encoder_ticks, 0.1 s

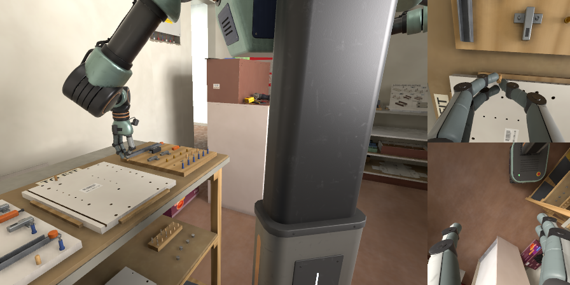R joints -16 87 130 78 -80 -50, 351 -380 280, 0 0 -100, 0 100 0, 126, tips 0 -75 146, 12 74 147, -12 74 147. L joints -4 41 91 39 -81 53, 423 467 80, 10 2 -99, -61 -79 -8, 0, tips 0 9 145, 12 -8 147, -12 -5 145. Torso joints 900. Base. Camera -498 266 393, 94 -16 -29, -17 -99 0
1870,3042,3522,2936,1142,1483,126,0,-75,146,12,74,147,-12,74,147,2003,2509,3082,2492,1129,2651,0,0,9,145,12,-8,147,-12,-5,145,900,0,0,2048

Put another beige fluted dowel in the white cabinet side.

1870,3043,3522,2936,1142,1483,126,0,-75,146,12,74,147,-12,74,147,2014,2577,2991,2573,1183,2585,0,0,5,144,12,-2,145,-12,-5,145,900,0,0,2048
